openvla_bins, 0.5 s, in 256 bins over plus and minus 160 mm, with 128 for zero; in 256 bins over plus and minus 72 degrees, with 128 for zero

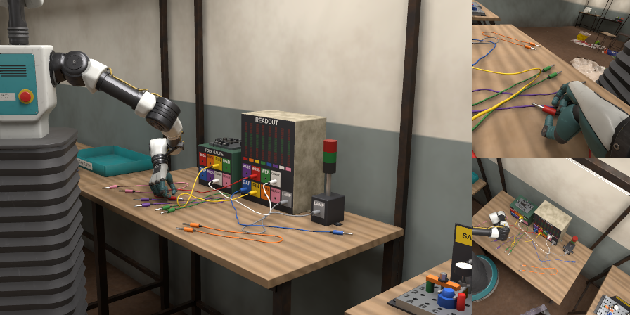R -244 152 2045, 43 90 5, -30 20 -93, 13, tips 17 27 107, 17 67 108, 6 43 74, -10 40 66, -21 39 60. Base. Camera 1435, 0 -98 -21

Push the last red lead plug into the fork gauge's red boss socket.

129 137 129 128 127 128 35 128 128 128 128 128 128 128 128 128 128 128 128 128 128 128 128 128 128
